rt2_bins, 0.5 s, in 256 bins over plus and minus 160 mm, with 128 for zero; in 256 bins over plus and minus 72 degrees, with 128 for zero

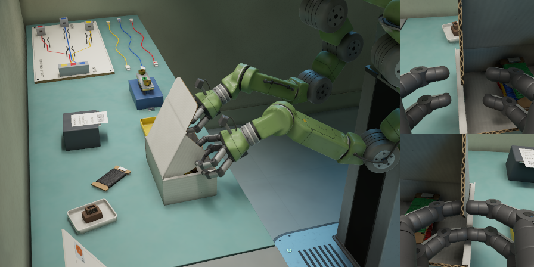R 587 -102 112, 89 8 -45, 11 -99 3, 0, tips 18 -9 130, 18 6 130, -18 6 130, -18 -6 130. L 588 110 109, 88 -9 -46, -12 -99 -3, 39, tips 18 27 131, 18 -28 131, -18 -27 131, -18 27 131. Base. Camera 901 1200 891, -24 -82 -52, -96 29 0

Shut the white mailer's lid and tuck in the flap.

0 128 128 128 128 127 128 255 128 128 128 128 128 128 128 128 128 128 128 128 111 130 131 128 128 128 177 128 128 128 128 128 128 128 128 128 128 128 128 128 128 128
